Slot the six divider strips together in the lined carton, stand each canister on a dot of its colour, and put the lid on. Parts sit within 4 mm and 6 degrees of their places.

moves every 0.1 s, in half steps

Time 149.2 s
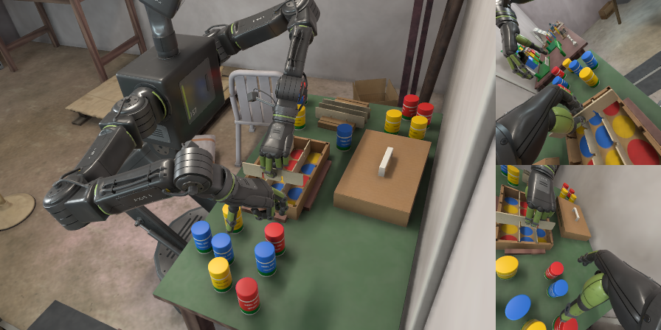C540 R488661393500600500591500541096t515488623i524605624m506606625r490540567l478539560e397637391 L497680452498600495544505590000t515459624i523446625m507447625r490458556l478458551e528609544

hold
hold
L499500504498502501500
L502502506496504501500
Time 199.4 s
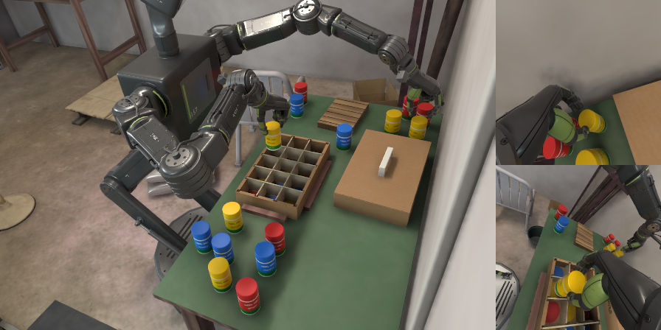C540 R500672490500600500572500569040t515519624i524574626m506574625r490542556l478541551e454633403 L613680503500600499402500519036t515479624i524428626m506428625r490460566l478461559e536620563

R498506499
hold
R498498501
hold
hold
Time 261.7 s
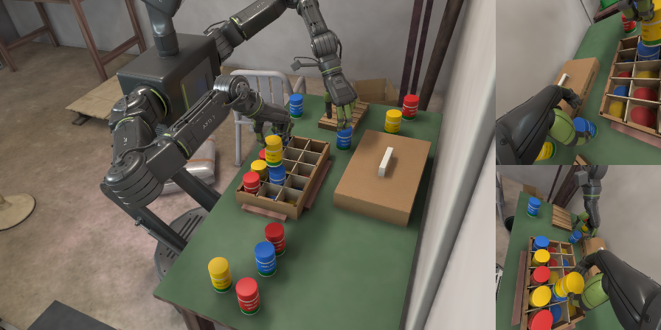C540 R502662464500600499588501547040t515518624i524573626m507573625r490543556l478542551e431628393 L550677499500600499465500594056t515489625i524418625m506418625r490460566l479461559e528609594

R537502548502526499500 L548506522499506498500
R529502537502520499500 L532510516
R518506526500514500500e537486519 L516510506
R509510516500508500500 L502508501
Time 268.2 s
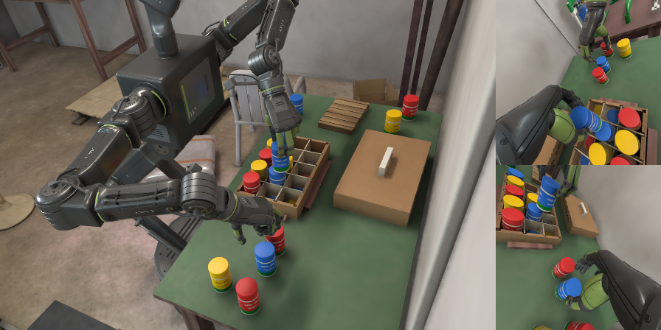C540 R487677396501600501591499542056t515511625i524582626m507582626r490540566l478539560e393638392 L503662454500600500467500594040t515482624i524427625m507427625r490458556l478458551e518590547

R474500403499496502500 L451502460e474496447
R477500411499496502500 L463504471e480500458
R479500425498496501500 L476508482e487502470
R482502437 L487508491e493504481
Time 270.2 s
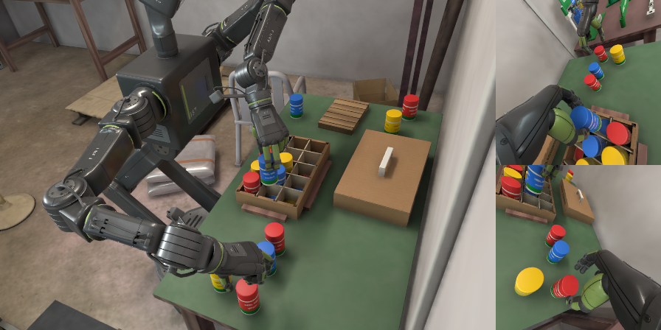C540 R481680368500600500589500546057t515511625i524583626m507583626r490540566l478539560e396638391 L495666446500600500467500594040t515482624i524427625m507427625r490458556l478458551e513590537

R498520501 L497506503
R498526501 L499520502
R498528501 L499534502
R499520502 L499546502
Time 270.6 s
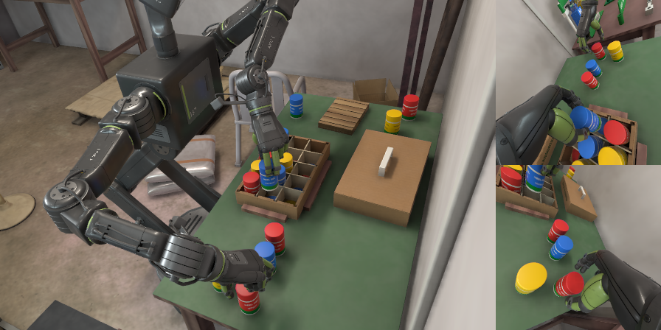C540 R480687368500600500589500546059t515510625i524584626m507584626r490540566l478539560e396639391 L494672446500600500468500595040t515482624i524427625m507427625r490458556l478458551e514592535

R499512504 L499550502
R501504504 L499548504e522542483
R501500502 L497546505e532554487
L499536502e524546489
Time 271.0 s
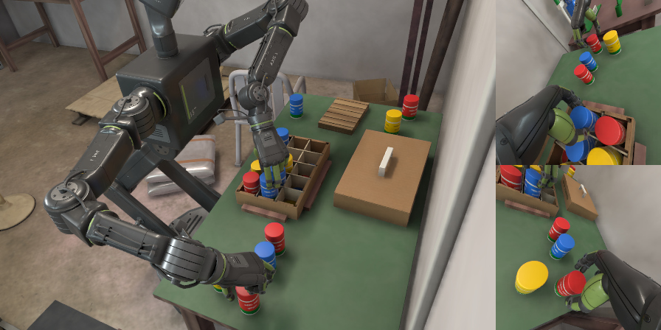C540 R481688368500600500589500546059t515510625i524584626m507584626r490540566l478539560e396640391 L494683446499600500468500595040t515482624i524427625m507427625r490458556l478458551e518601532

L501526502500500500500e517534493
L499516502e509520493
L499508502e503508495
L499502502e499504496
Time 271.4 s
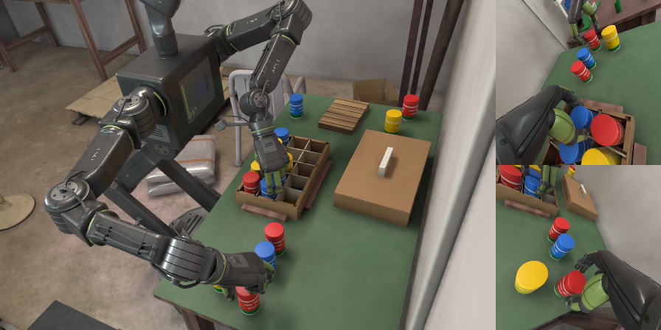C540 R481688368500600500589500546059t515510625i524584626m507584626r490540566l478539560e396640391 L494687446499600500468500595040t515482624i524427625m507427625r490458556l478458551e521606531

Le499502498
hold
hold
Rt500504500i500496500m500495500 Lt502486498i499506499m499506499r500499500
L499498502t501495500i500502500m500502500r500499500
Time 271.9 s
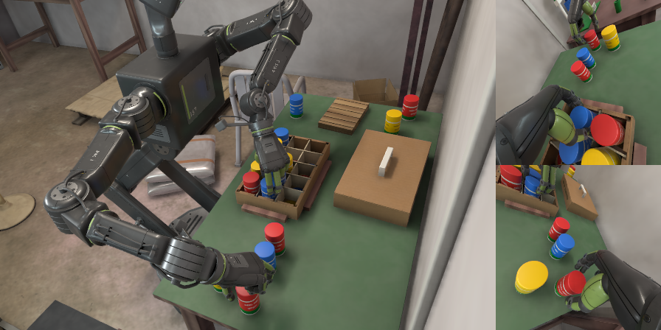C540 R481688368500600500589500546056t515511625i524582626m507582626r490540566l478539560e396640391 L494687446499600500468500595040t515482624i524427625m506426625r490457556l478458551e521606531

Rt500505500m500495500 Lt500501500i500499500m500499500r500501500
Rt500504500i500495500m500494500 Lt500503500i500497500m501497500r500501500
Rt500504500i500494500m500495500 Lt500505500i500495500m500495500
Rt500504500m500494500 Lt500507500i500491500m500492500r500501504l500501503
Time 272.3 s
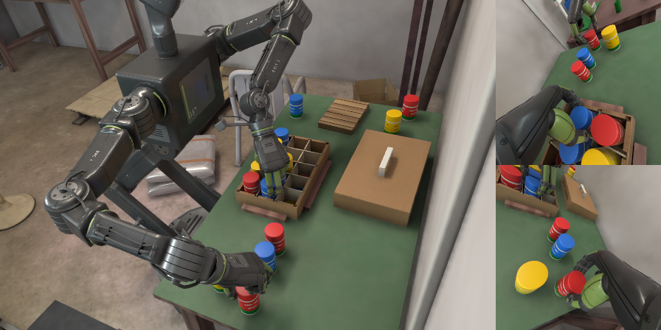C540 R481688368500600500589500546045t515516625i524576626m507575626r490540566l478539560e396640391 L494687446499600500468500595048t515486625i524423625m507422625r490458556l478458551e521606531

Rt500504500i500494500m500498500 Lt500504500i500494500m500494500
Rt500500499i500493500m500500499 Lm500497500r500501507l501502506
Rt500501499i500498499m500498499 Lr500501505l500501503
Rt500508499i499497499m500495499r500500499l501500499 Lt501499500r500500504
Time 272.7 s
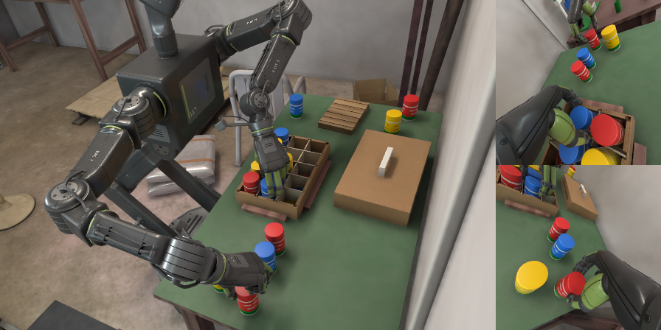C540 R481688368500600500589500546044t515515624i524573626m507574625r490540566l478539560e396640391 L494687446499600500468500595056t514489625i524418625m507418625r490460563l479460556e521606531

Rt501517498i499495499m499492499r500500497l501500497 Lr500500502l500500502
Rt501520497i499492499m499492498 Lr500500502
Rr500500497 Lr500500502
R499486502i499490498m500490497r500500497l501500497 L501488504l500500502
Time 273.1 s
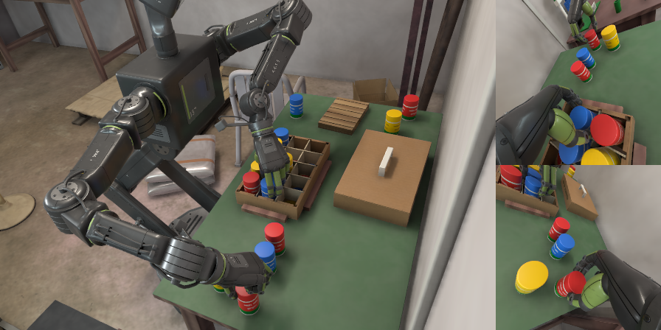C540 R481688368500600500589500546040t515518624i524573626m506573625r490540562l479539557e396640391 L494687446499600500468500595055t515488625i524418625m507418625r490460566l478461558e521606531

R499474504 L501474504
R500456506t502518496r500500497 L502460506
R501440510r500500497l500500498 L510452512l501500501e495474520
R503428518 L534462530500496500500e507478540
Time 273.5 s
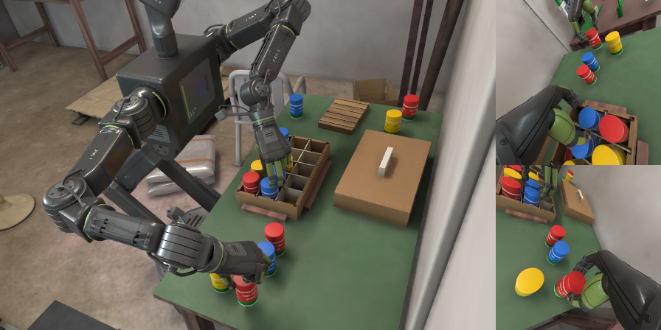C540 R481678369500600500589500545040t515518624i524573626m506573625r490540559l479539554e396638391 L496678447500600500468500595055t515488625i524418625m507418625r490460566l479461559e520602534

R507420531 L559478548500494500500e521490559
R515424554500502500500r500501498l500501499 L577490559501494502500e528500569
R521434573 L583492564500492500500e528504575
R523454589500502500500 L583494566500492500500e524506576
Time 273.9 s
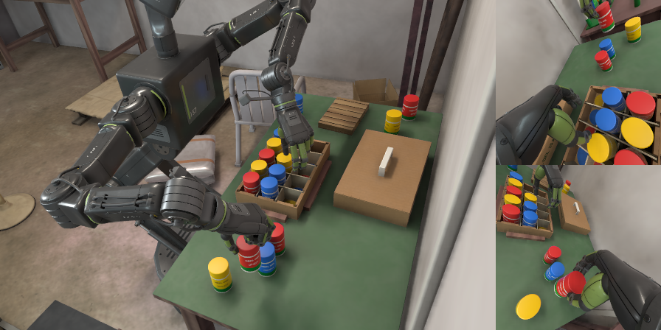C540 R485663382500600500590500545040t515518624i524573626m506572625r491541557l479540552e396636391 L514676460499600500462500593055t515488625i524418625m507418625r490460566l479461560e526601550

R526474597500504500500r499501499l500501499 L583496566500492500500e520508576
R527490601 L583496564500492500500e515512573
R527496601502502499500 L583496564500492500500e512514569
R527496601502504499500r500502499l500501499 L583496564500492500500e509516568
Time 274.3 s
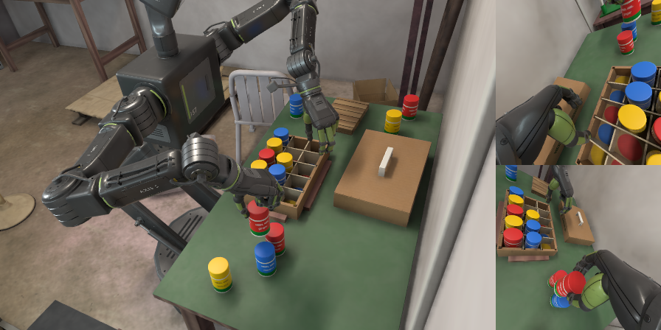C540 R490662401500600500590500543040t515518624i524573626m506572625r490542556l478541552e398635391 L530676472499600500457500591055t515488625i524418625m507418625r490460566l479461560e530603567

R527496601 L583496564500492500500e506518565
R527498601500504500500 L583500564499492498500e502520560
R529496602 L583498564499492498500
R527496602500504500500 L583498566500492500500
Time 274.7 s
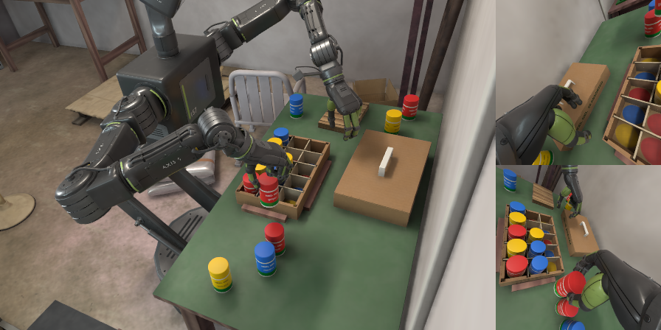C540 R496662423500600500591500540040t515518624i524573626m506572625r490543556l478542551e405633390 L549676485500600499452501588055t515488625i524418625m507418625r490460566l479461560e531608581

R527496601e556480501 L583498566500492500500
R527496601500504500500e566476504 L583498564500492500500
R527498601e573474508 L583500564502492499500
R527498601502504499500 L583500564501492498500
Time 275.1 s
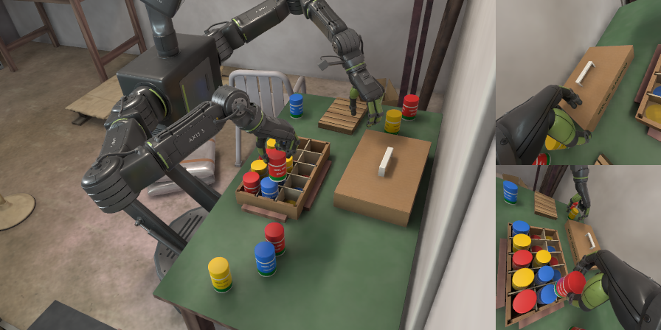C540 R503662447500600500593501538040t515518624i524573626m506572625r490543556l478542551e420628391 L570676501499600500446500584055t515488625i524418625m507418625r490460566l479461560e531614591

R526496599 L582498562499492498500
R527496602500502500500 L583498564500492500500e501520516
R527498601500504500500 L583498564500492500500e501518510
R524500591 L582500562499492498500e504522505
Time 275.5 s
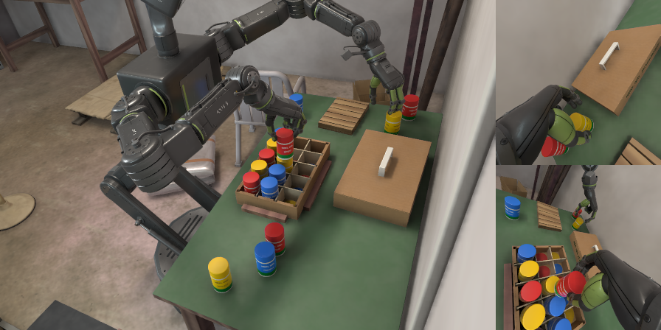C540 R509662469499600500593501536040t515518624i524573626m506572625r490543556l478542551e440622397 L589676514499600499441500581055t515488625i524418625m507418625r490460566l479461560e531619595

R521500581 L583500564499492498500e508524498
R517500568501502498500 L582498562501492498500
R511504553499504498500 L580500560501492498500
R506508536500502500500 L569502553499492498500
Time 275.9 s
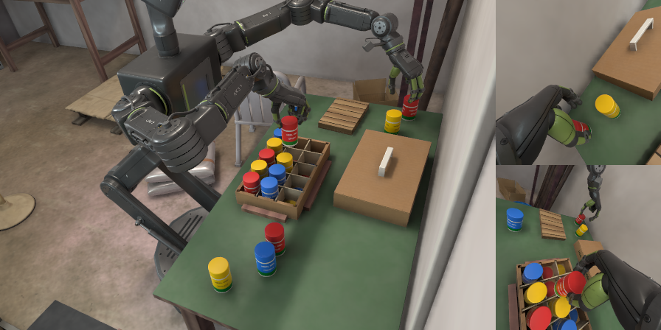C540 R513663483500600499594501534040t515518624i524573626m506572625r490543556l478542551e454618406 L608677528500600499436501577055t515488625i524418625m507418625r490460566l479461560e533624593

R504510520 L559502546500494500500
R500510506 L544504531502496499500
R498508501 L529506523501496498500
L513506511
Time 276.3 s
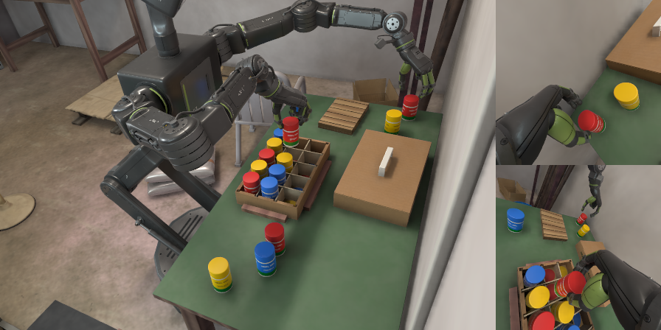C540 R514665485499600500594501534040t515518624i524573626m506572625r490543556l478542551e456619407 L617679535500600499434501575055t515488625i524418625m507418625r490460566l479461560e535629588

L503506503
hold
R498498499
L498498499
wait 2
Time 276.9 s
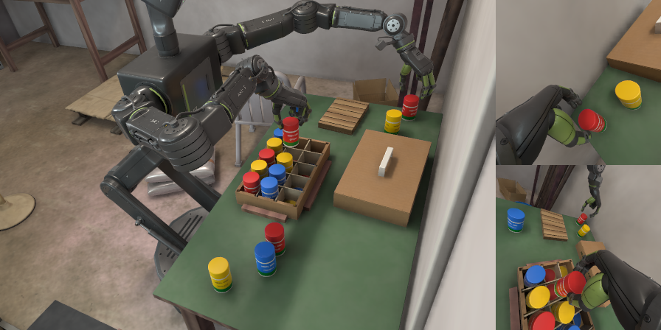C540 R514666485499600500594501534040t515518624i524573626m506572625r490543556l478542551e456619407 L617680535500600499434501575055t515488625i524418625m507418625r490460566l479461560e535630588

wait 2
Rt500518497i498490498m500490497
R495498497 L495496497
R495498495
L495496497
hold
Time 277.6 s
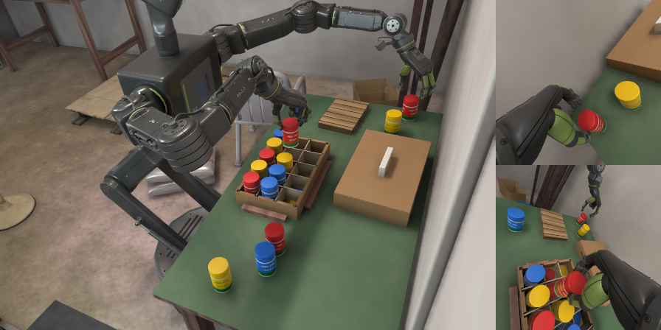C540 R513666484499600500594501534040t514517624i524572626m506572625r490543556l478542551e456619407 L617680534500600499434501575055t515488625i524418625m507418625r490460566l479461560e535629588

hold
R498502501499500498500 L496508501t500502500i500498500m500498500
R499508502499502496500 L496520501
R498522501 L498526501e503508495
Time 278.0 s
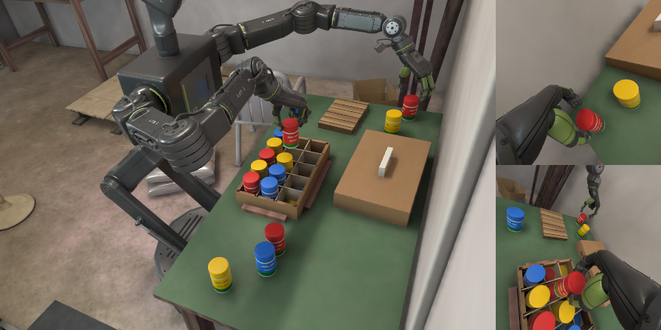C540 R514667485501600499594500534040t514517624i524572626m506572625r490543556l478542551e456620407 L617682534500600499434501575058t515489625i524417625m507417625r490460566l479461560e535631588

R498536499t502519496i499491498 L498526499
R498546499e506522498 L498520499
R498550499e506524498 L496512499
R496548499e506528498 L496504499
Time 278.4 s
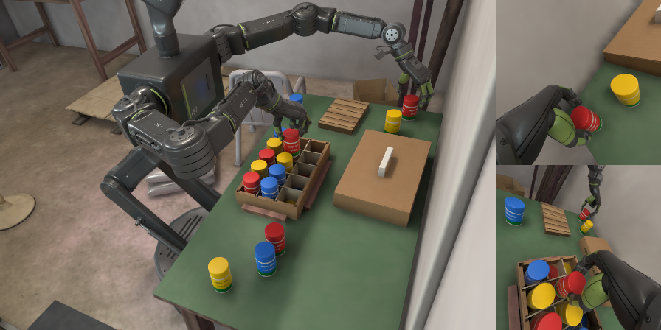C540 R514677485501600499594499533040t515517624i524572626m506572625r490543556l478542551e457625407 L617687534500600499434501575059t515490625i524417625m507416625r490460566l479461560e535632588

R496544499e506528498 L498500499
R498536499e503522497
R498528501
R498518501
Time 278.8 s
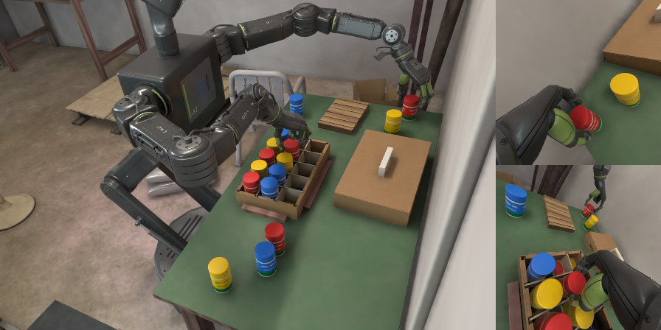C540 R513685485501600500594499533040t515517624i524572626m506572625r490543556l478542551e458630406 L617688534500600499434501575059t515490625i524417625m507416625r490460566l479461560e536632588

R498508499
R498502499
hold
R498498499
hold
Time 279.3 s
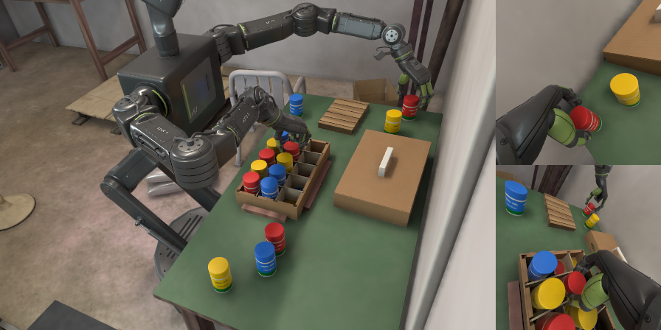C540 R513687485501600499594499533040t515517624i524572626m506572625r490543556l478542551e459631406 L617688534500600499434501575059t515490625i524417625m507416625r490460566l479461560e536632588

Rt502514498i499493499m500492497 Lt500495500i500505500m500505500
Rt501505499i500498499m500497499
Rt500499500i500501500m500501500 Li500505500m500505500
Rt499497500i500503500m500503500 Lt500496500i500505500m500505500
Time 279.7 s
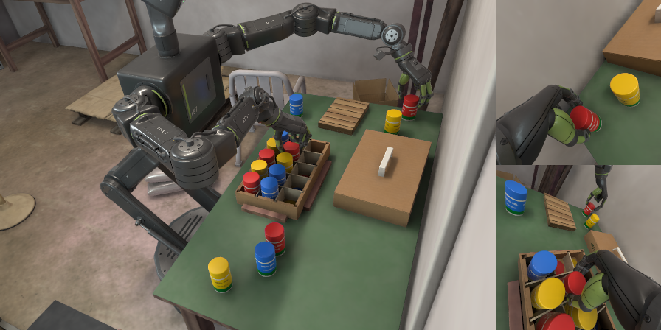C540 R514687485501600499594499533043t515516624i524574625m506573625r490543556l478542551e459631406 L617688534500600499434501575049t515485625i524422625m507421625r490460566l479461560e536632588

Rt499495500i500505500m500505500 Lt500496500i500505500m500505500
Rt500493500i500510500m500510500r500498504l500499504 Lt500496500i500505500m500505500
Rt500497500i500507500m500507500l500499503 Lt500500499i500505500m500505500
Rr500498507l501498506 Lt500501500i500502500m500501500
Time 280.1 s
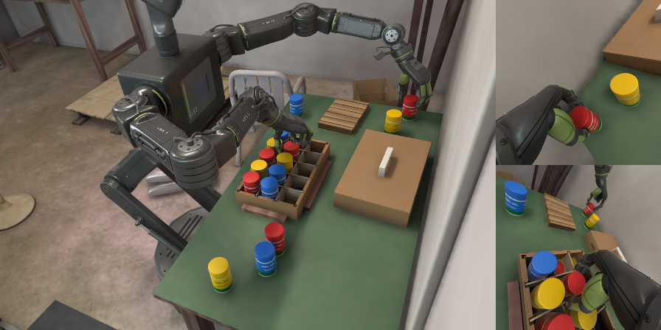C540 R514687485501600499594499533057t515510624i524582626m506581625r490542559l478541553e459631406 L617688534500600499434501575043t515484625i524426626m507426626r490460566l479461560e536632588

Rt500502500r500500504l500500503 Lt500493499i499503499m500503499r500500499l500500499
Rr500500504l500500503 Lt501485498i499504499m500504498r500500497l500500497
R498496499r500500502l500500502 L496494501t501479496i499506498m499508497
R498486499r500500502 L496486501t501482497i499507499r500500497
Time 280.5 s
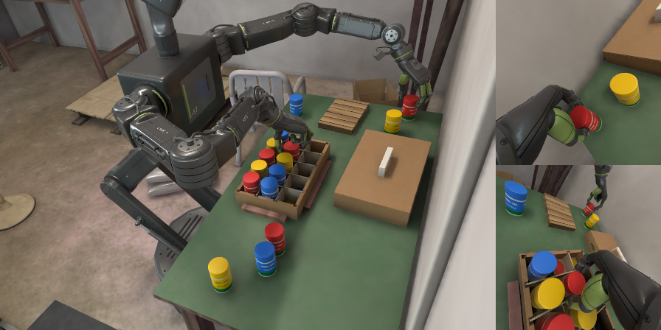C540 R514687485501600499594499533055t515512624i524582626m506582625r490541564l478540557e459631406 L617688534500600499434501575041t515482624i524427625m506426625r490460564l479461557e535632588

R498474499r500500502 L498472499t501482497i499509499m500510498r500500497l501499498
R495460495l501500501 L495456497t501483497l501499498
R492452486r500499501 L490442495r500500497l501499498
R485462456500502500500r500499501 L485428490i499509498r500500497l500500498
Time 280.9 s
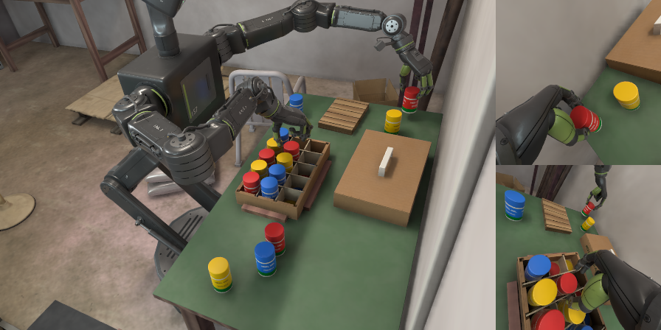C540 R513678482501600499594499533055t515512624i524582626m506582625r490541566l479540559e456627405 L616678534500600499434501575040t515482624i524427626m507427626r490460560l479460555e535629589

R480476423500506500500l500499501e430492458 L474420482501502502500
R474488401502508499500e411502451 L455422467501506502500r500499497l500500498e487456506
R470492396502508499500 L439432455502508499500e485456515
R470494396501508502500 L427454448500508500500e485464519
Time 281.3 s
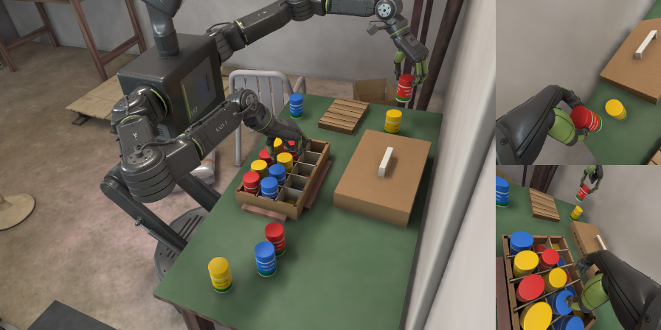C540 R507676461501600500596499527055t515512624i524582626m506582625r490540566l478539560e437627395 L606663526500600500437500578040t515482624i524427625m507427626r491459557l479460553e532620591

R472496396499508502500 L419476444500510500500m499509497r499499499l500499498
R472500396498508501500 L417490443500510500500
R472500396500510500500 L416494441498510501500
R472498396500510500500 L416496439498510501500r500499499
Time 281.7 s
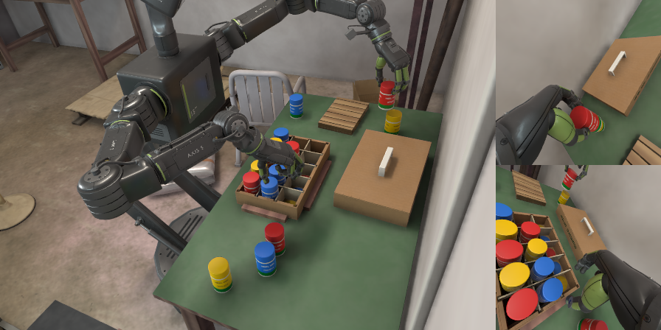C540 R503676441501600500598499522055t515512624i524582626m506582625r490540566l478539560e416631390 L590661515500600500443501582040t515482624i524427625m506427625r490458557l478459551e530615595

R472498396500508500500 L416496439500510500500e494478493
R472500396500508500500 L416496439500510500500e496474485
R472500396500508500500 L415498441501510502500e497476482
R473502398499508502500 L415498441499510502500e498476478
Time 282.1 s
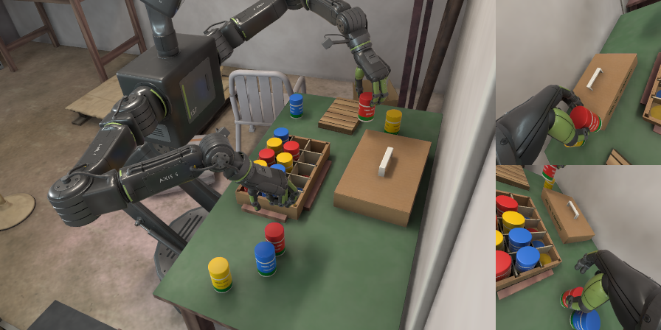C540 R496676415501600501599499515055t515512624i524582626m506582625r490540566l478539560e400635391 L569662500500600500450500586040t515482624i524427625m506427625r490457556l478459551e529610592

R473502399499508502500 L417498443498510501500
R474504410500508500500 L417496443500510500500
R479504425500506500500 L417496443500510500500
R484506444498504501500 L416496441500510500500
